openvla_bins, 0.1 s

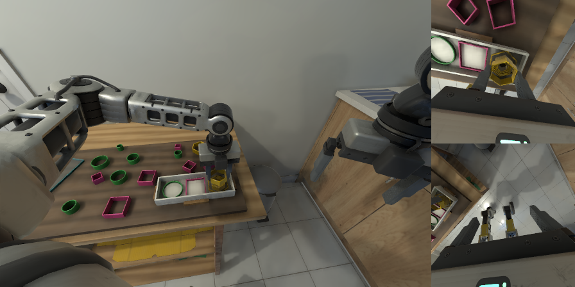R 253 77 297, 0 75 66, 92 26 -30, 110. L 9 100 511, -1 75 66, 99 -9 11, 50. Base. Camera 1292, 0 -75 -66

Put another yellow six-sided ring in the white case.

128 128 128 128 128 128 255 128 131 130 128 128 128 105 128 128 128
